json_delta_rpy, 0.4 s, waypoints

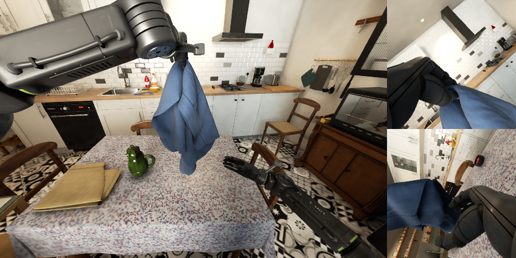R 538 -178 185, -8 93 37, 94 20 -29, 57, tips 12 4 104, 18 74 105, 3 74 105, -10 74 102, -23 77 91. L 590 1 550, 70 -14 -70, -68 14 -72, 0, tips 13 -33 104, 18 -43 106, 3 -40 106, -10 -38 103, -23 -40 92. Base. Head -3 29. Camera 145 -6 563, 87 -4 -48, -5 -100 0

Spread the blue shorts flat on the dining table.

{"right": {"position": {"x": 10.2, "y": 34.9, "z": 0.0}, "rotation": {"roll": 14.5, "pitch": 7.9, "yaw": -0.6}, "thumb": {"thumb_x": 0.1, "thumb_y": -0.3, "thumb_z": 0.0}, "index": {"index_x": 0.0, "index_y": 0.1, "index_z": 0.0}, "middle": {"middle_x": 0.0, "middle_y": 0.6, "middle_z": 0.0}, "ring": {"ring_x": 0.0, "ring_y": -0.2, "ring_z": 0.0}, "little": {"little_x": 0.1, "little_y": 0.0, "little_z": 0.3}}, "left": {"position": {"x": 0.5, "y": -0.1, "z": 11.6}, "rotation": {"roll": -0.5, "pitch": -0.8, "yaw": 0.0}, "thumb": {"thumb_x": 5.7, "thumb_y": -37.6, "thumb_z": -24.7}, "index": {"index_x": -3.1, "index_y": 24.3, "index_z": -13.1}, "middle": {"middle_x": 2.1, "middle_y": 13.4, "middle_z": -8.4}, "ring": {"ring_x": 0.0, "ring_y": 0.2, "ring_z": -0.1}, "little": {"little_x": 0.0, "little_y": -0.7, "little_z": -0.1}}, "head": {"pan": 0.0, "tilt": 0.1}}
